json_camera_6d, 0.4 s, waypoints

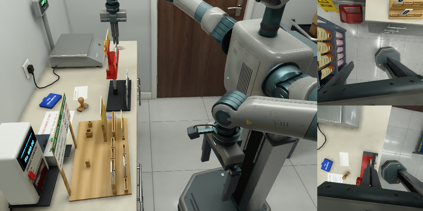R -229 -345 1423, -1 77 63, 100 -4 6, 3. L 164 207 771, -1 76 64, -27 -62 73, 128. Base. Camera 937, 1 -77 -64
{"right": {"position": [-0.229, -0.345, 1.423], "rotation": [-0.072, -0.632, 0.772, 0.997, -0.038, 0.062], "gripper": 0.003}, "left": {"position": [0.164, 0.207, 0.771], "rotation": [-0.962, 0.170, -0.215, -0.274, -0.622, 0.734], "gripper": 0.128}, "base": [0.000, 0.000, 0.000]}

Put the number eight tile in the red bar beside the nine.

{"right": {"position": [-0.229, -0.344, 1.423], "rotation": [-0.070, -0.637, 0.767, 0.998, -0.037, 0.060], "gripper": 0.000}, "left": {"position": [0.164, 0.207, 0.771], "rotation": [-0.962, 0.169, -0.216, -0.274, -0.622, 0.734], "gripper": 0.128}, "base": [0.000, 0.000, 0.000]}
